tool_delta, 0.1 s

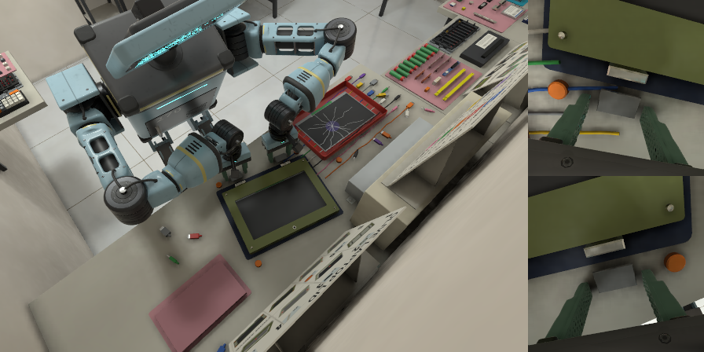R -131 892 543, -1 100 0, -90 -1 -43, 59. L 22 892 615, 0 100 1, -90 0 -44, 59. Base. Camera 907, -3 86 51, 100 4 0

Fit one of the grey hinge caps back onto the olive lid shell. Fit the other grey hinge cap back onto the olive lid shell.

R500501501500500500500 L500500502500500500500 B500500500
